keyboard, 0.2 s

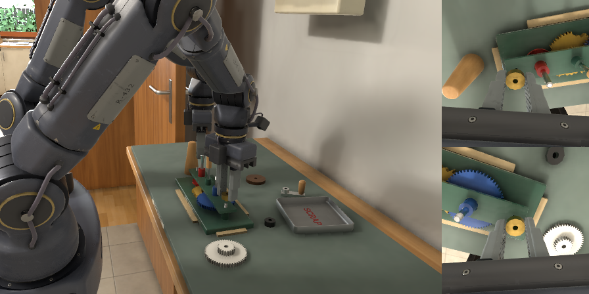R 31 357 751, 0 100 0, 68 0 -73, 24. L -38 342 960, 0 100 0, 8 0 -100, 23. Base. Camera 1330, 2 32 95, 100 -5 0

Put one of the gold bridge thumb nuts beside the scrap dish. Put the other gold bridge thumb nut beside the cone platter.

R> d10 r4 w7 e18 x6 L> d29 f9 w22 e11 x6
